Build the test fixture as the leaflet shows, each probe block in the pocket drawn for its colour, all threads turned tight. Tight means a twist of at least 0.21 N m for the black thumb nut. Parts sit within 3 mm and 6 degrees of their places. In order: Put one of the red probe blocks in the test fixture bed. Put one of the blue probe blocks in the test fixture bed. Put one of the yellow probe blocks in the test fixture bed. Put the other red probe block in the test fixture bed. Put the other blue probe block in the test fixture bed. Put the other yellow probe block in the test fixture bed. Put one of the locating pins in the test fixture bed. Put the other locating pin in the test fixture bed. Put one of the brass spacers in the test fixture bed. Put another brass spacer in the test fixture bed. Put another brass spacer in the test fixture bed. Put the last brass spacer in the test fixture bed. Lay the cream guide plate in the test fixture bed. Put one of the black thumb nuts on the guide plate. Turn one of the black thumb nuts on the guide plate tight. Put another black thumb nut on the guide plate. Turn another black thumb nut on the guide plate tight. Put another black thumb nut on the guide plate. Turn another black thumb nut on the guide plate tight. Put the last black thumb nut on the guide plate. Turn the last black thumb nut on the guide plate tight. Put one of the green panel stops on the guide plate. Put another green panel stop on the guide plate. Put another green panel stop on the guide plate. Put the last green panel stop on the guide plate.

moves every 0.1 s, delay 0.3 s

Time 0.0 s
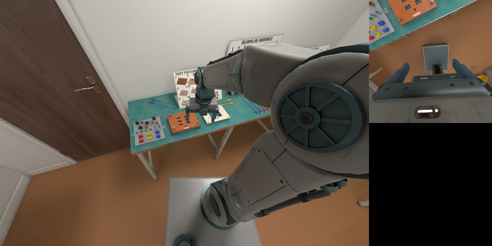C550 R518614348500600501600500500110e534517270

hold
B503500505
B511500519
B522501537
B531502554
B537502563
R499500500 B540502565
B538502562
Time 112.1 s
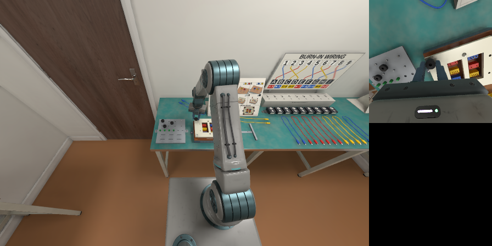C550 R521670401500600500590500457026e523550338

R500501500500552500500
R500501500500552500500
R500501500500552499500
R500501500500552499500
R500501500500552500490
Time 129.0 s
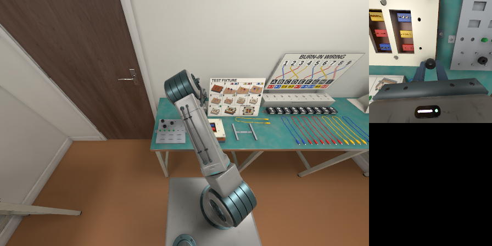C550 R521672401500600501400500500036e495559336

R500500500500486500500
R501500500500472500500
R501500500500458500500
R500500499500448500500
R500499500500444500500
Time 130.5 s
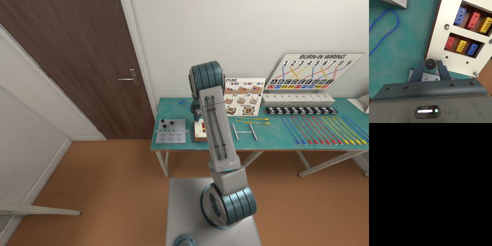C550 R521672401501600500561500421036e518551338

R500501500500444500500
R500500500500444500500
R500500500500444500500
R500500500500444500500
R500500500500444500500
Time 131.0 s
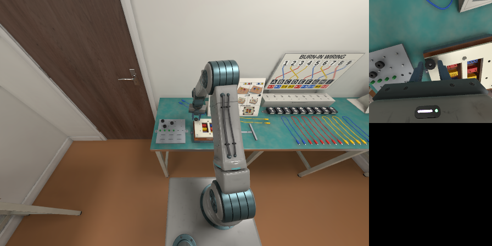C550 R521671401501600501599499513036e529551339

R500500500500444500500
R500500500500444500500
R500500500500444500500
R500500500500444500500e525507502
R501500499499444500500
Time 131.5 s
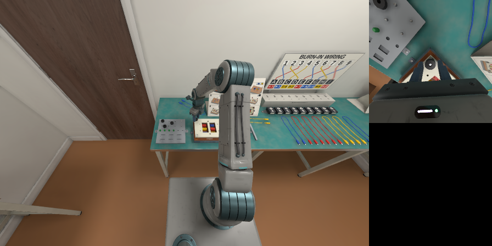C550 R521671401501600501539499592036e540552340

R501500500500445500500
R500500500500453500500
R499500500500464500500
R500500500500480500500
R500500500500493500500
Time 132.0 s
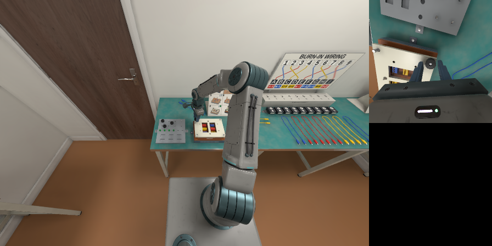C550 R521671401501600501445500583036e551556341

hold
R500500500500500501479
R500500500
hold
hold
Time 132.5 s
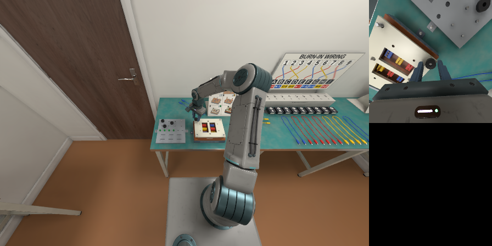C550 R521671401501600501430500572031e553556342

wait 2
R500500500500513500500
R500500500500527500500
R500500500500539499500
R500500500500547499500
R500500500500551500500
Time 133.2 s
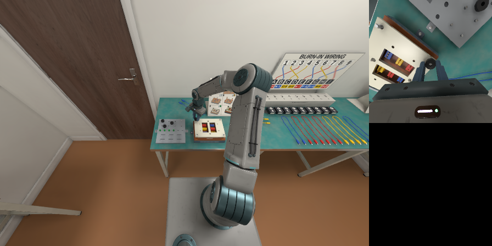C550 R521671401500600501440499580026e551556342

R500500500500552500500
R500500500500552500500
R500500500500552500500
R500500500500552500500
R500500500500552500500
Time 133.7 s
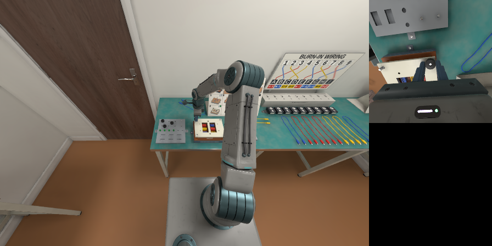C550 R521671401500600501524499597026e541552340

R500500500500552500500
R500500500499552500500
R500500501499552500500
R500500501500552500500
R500500501500551499500
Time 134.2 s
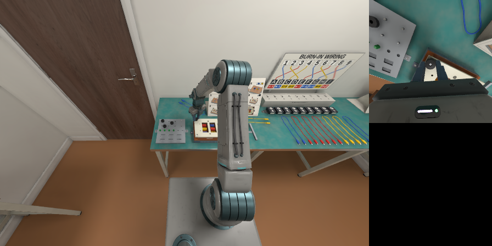C550 R521671401500600501593500536026e531551339

R500500501500550499500
R500500501500545499500
R500500501500539499500
R501500501500532499500
R501500501500527500500
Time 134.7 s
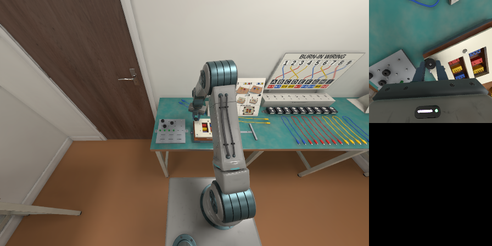C550 R521671401500600500584500446026e522551339

R501500500500524500500
R501500500500522499500
R501500500500518499500
R501500500500515500500
R500500500500509500500
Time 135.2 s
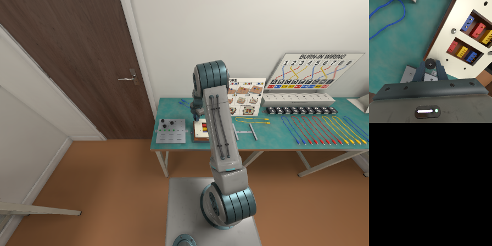C550 R521671401500600500541501409026e516551338

hold
hold
R501500500500506500500
R501500500500512500500
R501500500500514500500
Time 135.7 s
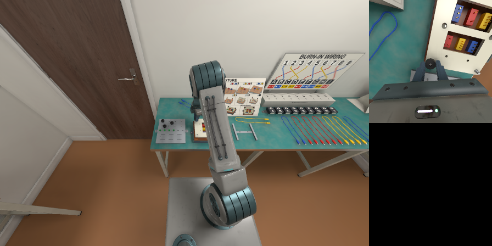C550 R521671401500600501528501404026e515552338

R501500500500512500500
R501500500500508500500
hold
hold
R501500500500501500511
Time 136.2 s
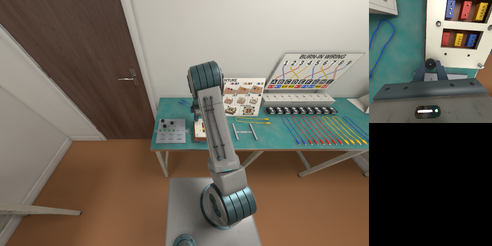C550 R521671401500600501511501401026e513552338

hold
hold
R499500500
hold
hold
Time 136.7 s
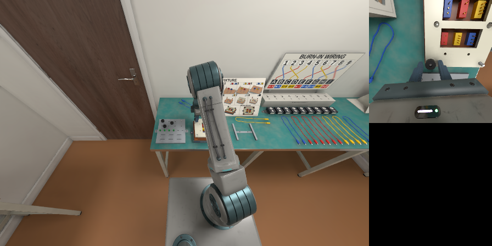C550 R521671401500600501509501400037e513552338

hold
R500493500
R499485500500498500500
R492480500500493500500
R485481501500487500500
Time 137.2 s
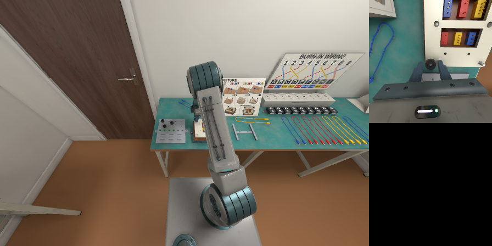C550 R521670401500600500509500400037e513552337

R480486501500483500500
R478492502500482500503
R478497502500481500500
R478499502500481500500
R478500501500481500500
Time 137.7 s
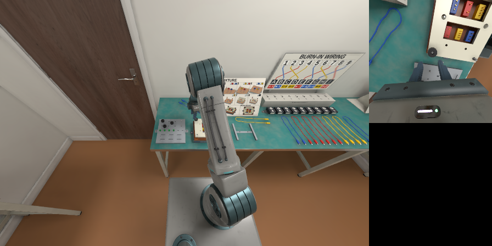C550 R513662402500600501532501405039e512548333

R479502501500481500500
R478504501500481500500
R478504502500481500500
R478505501500481500500
R479506502500481500500
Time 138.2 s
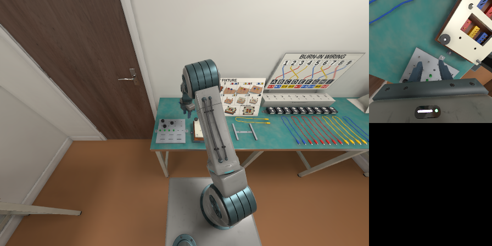C550 R501663403500600500563500422040e509550334

R479507502500481500500
R478508502500481500500
R478509501500482500500
R478511501501482500500
R479513501501481500500
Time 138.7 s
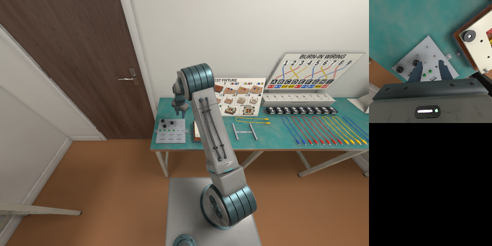C550 R488667404500600500588500452040e506554337

R479515501500481500500
R479518502500482500500
R481521501500484500500
R488520501500489501500
R494516501500494501500
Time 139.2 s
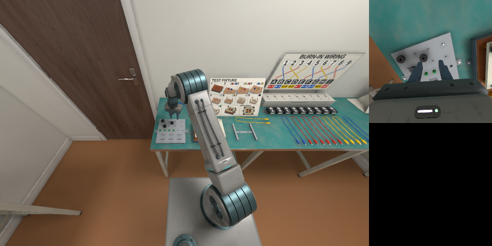C550 R478674405501600501598500481040e502561340

R498509500
hold
R500500500
hold
hold
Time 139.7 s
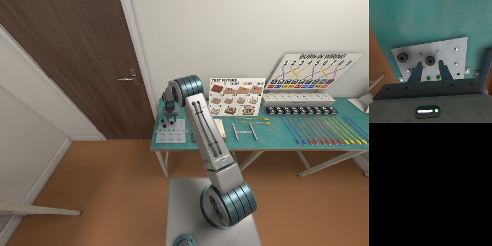C550 R474681405500600501600500492040e501566343

hold
R500506500
R500511500
R500514500
R500511500
R500507500
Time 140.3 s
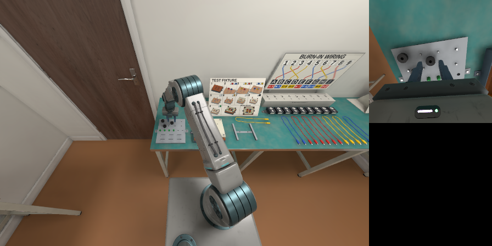C550 R474682405500600501600500492040e500567344

R500502500
hold
R500500500501500500477
R500500500
hold
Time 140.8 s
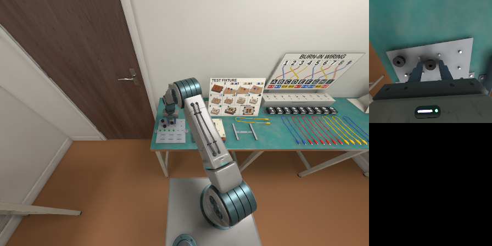C550 R474686405500600501600500492040e500569344

hold
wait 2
R501493500
R503485500
R513476500
R525472499499499500500
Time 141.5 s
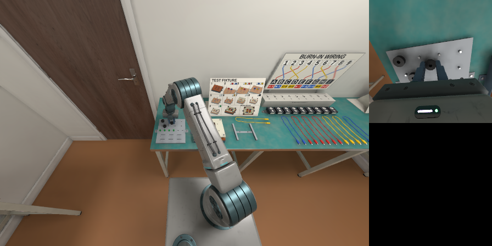C550 R474686405500600501600500492026e500568344

R536471499
R544474498
R548477498500499499500
R549480498
R550483498500499500500
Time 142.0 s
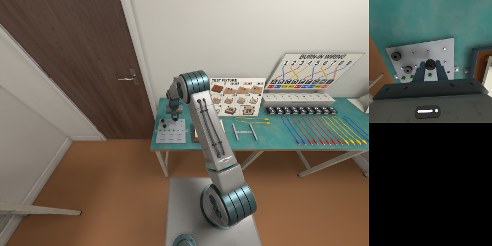C550 R489672405500600501600500493026e510557340

R551484498
R552486498499499500500
R551487498
R552490498500498500500
R553491498
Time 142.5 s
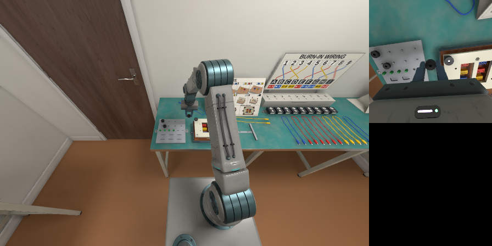C550 R513663403500600501600500494026e525547336

R553493498
R552495499500499499500
R553500498
R552505498500499500500
R546512498500499500500
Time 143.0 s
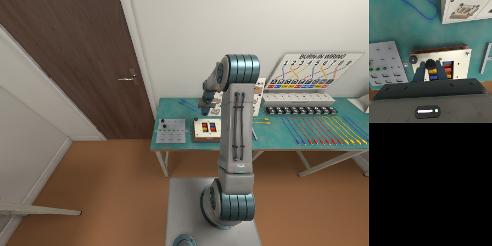C550 R544658402500600501600500497026e539544333

R537518499
R522519499
R510516500
R503509500
R501503500
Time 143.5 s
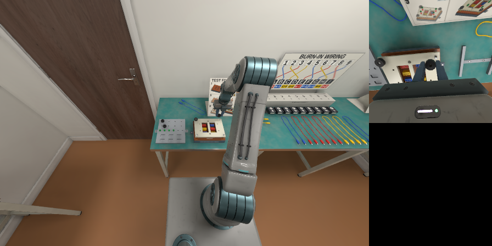C550 R565665401501600501600499498026e550548335

hold
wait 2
R500501500
R500503500
R500505500
R500505500
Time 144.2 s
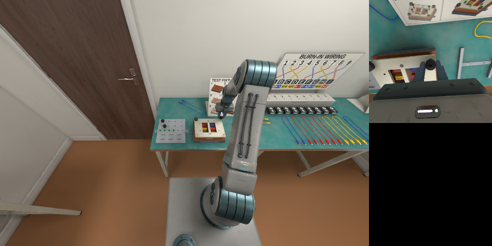C550 R566667401501600501600499498026e551550337

R500504500
R500504500
R500504500
R500504500
hold
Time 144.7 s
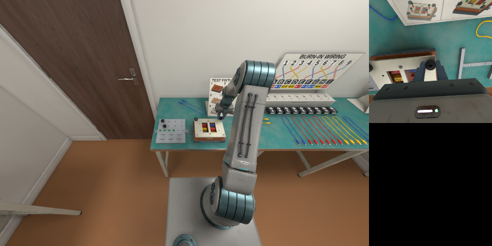C550 R566670401501600501600499498026e551551338

R500501500
hold
R500500500499499500500
hold
R500500500500500500500
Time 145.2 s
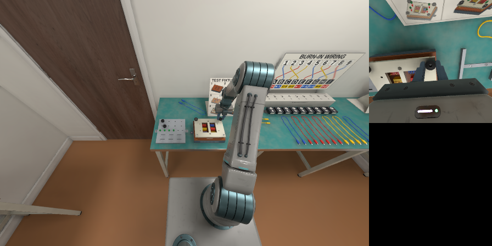C550 R566671401501600501600499499026e551552338

hold
hold
R500500500500513500500
R500500500500528500500
R500500500500541500500
R500500500500548500500
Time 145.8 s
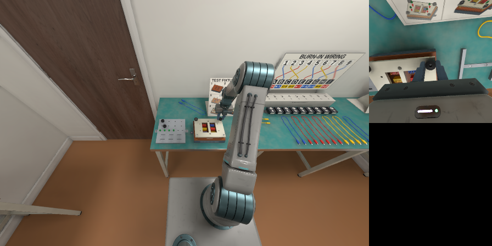C550 R566671401500600500600500497026e551552338

R500500500500552500500
R500500500500553500500
R500500500500553500500
R500500500500553500500
R500500500500553500500
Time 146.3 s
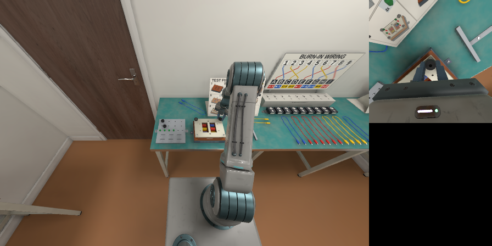C550 R566671401500600500558500419026e542552340

R500500500500553500500
R500500500500553500500
R500500500500553500500
R500500500500553500500
R500500500500554500500
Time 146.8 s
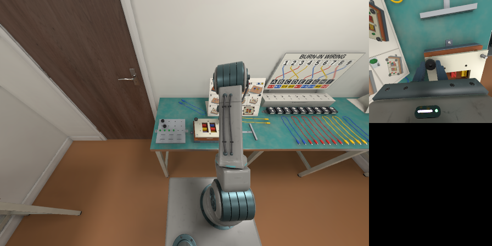C550 R566671401500600501465501406026e532555343

R500500501499554500500
R500500501500552500500
R500500501500544500500
R500500501500534500510
R500500501500520500500
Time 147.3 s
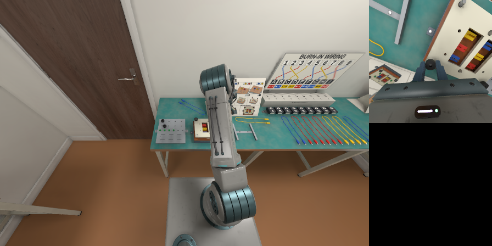C550 R566671400500600500403500477026e522559345

hold
hold
R500500499500497500500
R500500500500486500500
R500500500500472500500
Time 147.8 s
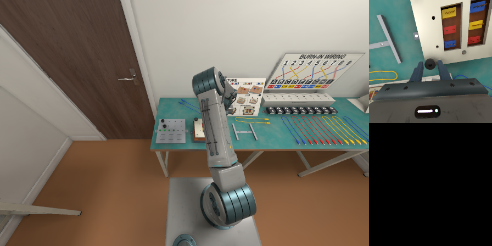C550 R566671401500600500401500510036e519561346

R501500500500458500500
R500500499500449500500
R500499500500445500500
R500500500500444500500
R500500500500444500500
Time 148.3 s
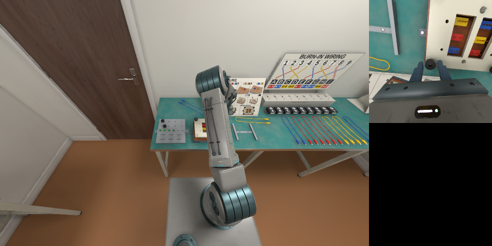C550 R566671401500600500411500454036e525558345

R500500499500444500500
R500499500500444501500
R500500500500445501500
R501500500500445500500
R500500500500444500500
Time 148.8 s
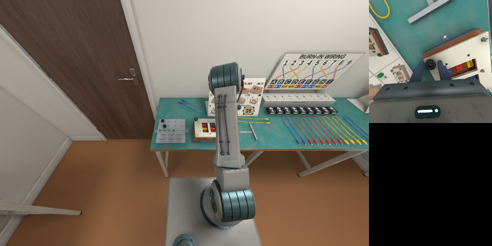C550 R566671401501600500484501401036e535554342

R500499500500444500500
R500500500500444500500
R500500499500444500500
R500500499500444500500
R500500500500445500500
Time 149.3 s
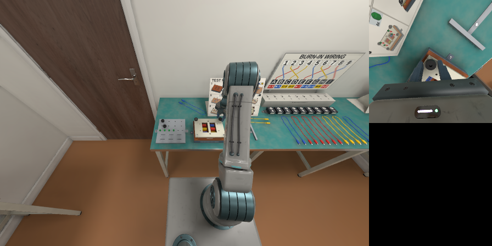C550 R566671401501600500583500444036e545552340

R500500500500445500500
R500500500500444500500
R501500500500444500500
R501500500500444500500
R500500500500444500500
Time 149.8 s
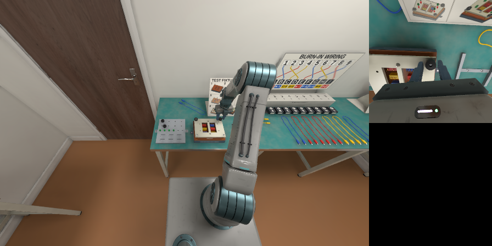C550 R566671401501600501595499532036e556552337

R500500500499444500500
R500500500499445500500
R500500500500445500500
R500500499500444501500
R500500500500444501500
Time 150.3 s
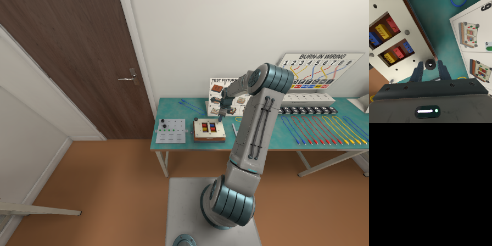C550 R566671401501600500510500599036e566554335

R500500501500444500500
R500500500500444500500
R500500499500446500500
R500500500500454500500
R499500500500464501500
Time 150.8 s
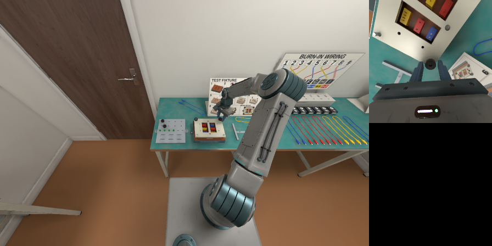C550 R566671401501600500420500560036e577558333

R500499500500479501500
hold
R500500500
R499501500500501500479
R500500500
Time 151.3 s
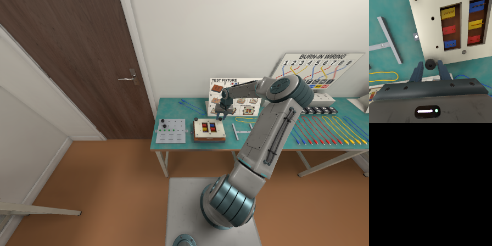C550 R566671401500600500400500510036e582561331

hold
hold
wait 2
R500500500500514500500
R500500500500529500500
R500500500500542500500
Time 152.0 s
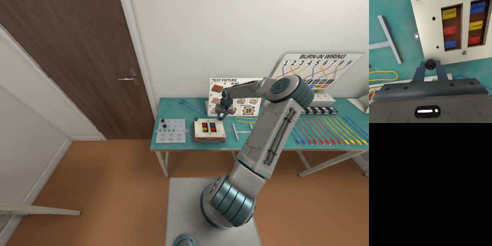C550 R566671401500600500401500510026e582561331

R500500500500551499500
R500500500500555499500
R500500500500556500500
R500500500500556500500
R500500500500556499500
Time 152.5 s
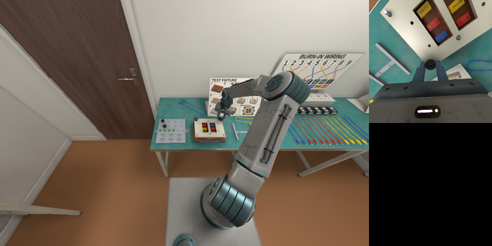C550 R566671401500600501436500577026e574557333

R500500500500556499500
R500500500500556500500
R500500500500555500500
R500501500500555500500
R500501500500556500500
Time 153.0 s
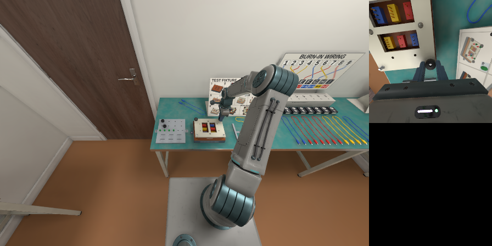C550 R566671401500600501524499597026e564553335

R500501500500556500500
R500501500500556500500
R500501500499556500500
R500501500499556500500
R500501500500556500500
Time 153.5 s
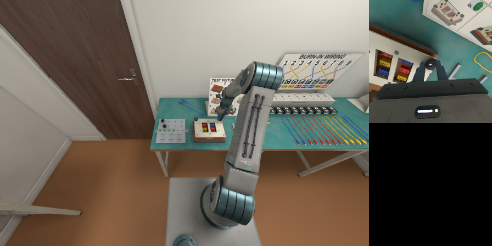C550 R566671401501600501598499519026e553552338

R500501500500556500500
R500501500500556500500
R500501500500556500500
R500501500500555500500
R500501500500555500500
